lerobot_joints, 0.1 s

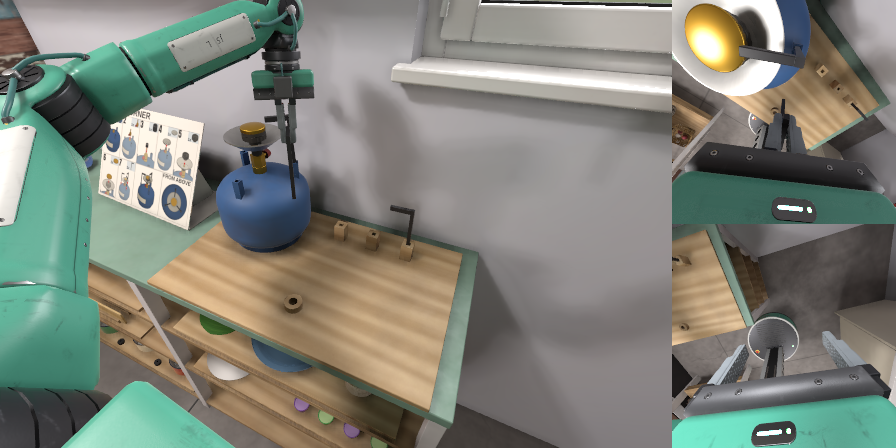R joints 145 40 -114 100 -48 98 -126, 488 -208 435, 0 0 -100, 0 -100 0, 110. L joints 115 53 -100 75 -70 109 -120, 619 420 316, -13 -9 -99, 57 -82 0, 8. Torso joints 565. Base. Head 29 38. Camera 131 42 569, 69 38 -62, 48 -88 0
{"right_j1.pos": 145.0, "right_j2.pos": 40.5, "right_j3.pos": -113.7, "right_j4.pos": 100.5, "right_j5.pos": -48.3, "right_j6.pos": 97.9, "right_j7.pos": -125.8, "right_grip.pos": 100, "left_j1.pos": 115.2, "left_j2.pos": 53.0, "left_j3.pos": -99.7, "left_j4.pos": 75.4, "left_j5.pos": -70.1, "left_j6.pos": 108.6, "left_j7.pos": -120.1, "left_grip.pos": 7, "t1.pos": 565.3, "forward.pos": 0.0, "left.pos": 0.0, "turn_left.pos": 0.0, "pan.pos": 28.7, "tilt.pos": 38.0}

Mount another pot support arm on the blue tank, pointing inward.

{"right_j1.pos": 145.0, "right_j2.pos": 40.5, "right_j3.pos": -113.7, "right_j4.pos": 100.6, "right_j5.pos": -48.3, "right_j6.pos": 97.8, "right_j7.pos": -125.7, "right_grip.pos": 100, "left_j1.pos": 119.4, "left_j2.pos": 54.1, "left_j3.pos": -103.5, "left_j4.pos": 74.5, "left_j5.pos": -69.7, "left_j6.pos": 110.6, "left_j7.pos": -131.6, "left_grip.pos": 0, "t1.pos": 566.1, "forward.pos": 0.0, "left.pos": 0.0, "turn_left.pos": 0.0, "pan.pos": 28.7, "tilt.pos": 38.0}
